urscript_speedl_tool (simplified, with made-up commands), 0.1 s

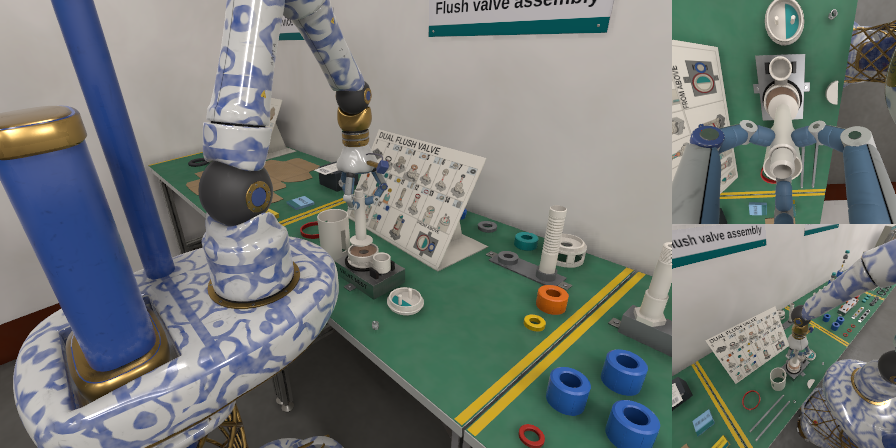R 24 398 874, -1 100 -2, -100 -1 -9, 20, tips 0 -19 131, 15 9 132, -16 9 132. Base. Camera 593, -4 45 89, 100 8 0

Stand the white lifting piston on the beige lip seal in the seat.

speedl(in_tool([-0.001, -0.004, 0.010, 0.00, 0.00, 0.00]), a=5)
rq_move(245)
set_thumb([0.000, 0.000, 0.000])
set_index([0.000, 0.000, 0.000])
set_middle([0.000, 0.000, 0.000])
set_base([0.000, 0.000, 0.00])
